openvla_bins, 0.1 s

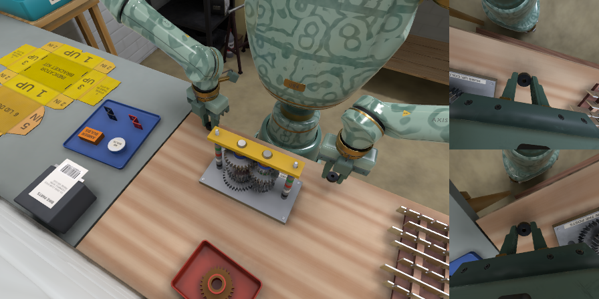R -42 -73 773, 3 59 81, 76 51 -40, 27. L 272 66 665, 2 58 81, 90 35 -28, 27. Base. Camera 625, -2 -59 -81

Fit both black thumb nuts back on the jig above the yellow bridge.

127 117 114 129 122 119 40 128 117 114 128 123 122 0 128 128 128
